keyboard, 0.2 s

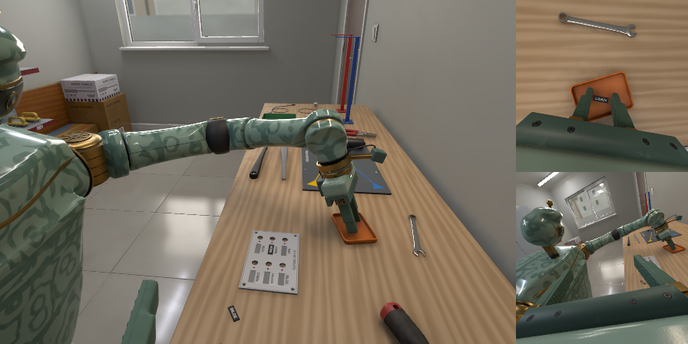R -134 156 132, -11 7 99, 99 13 10, 110. L 202 393 540, 35 92 -16, -41 0 -91, 33. Camera 412, 0 45 89, 100 1 0

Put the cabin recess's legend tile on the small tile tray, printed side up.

L> r4 z9
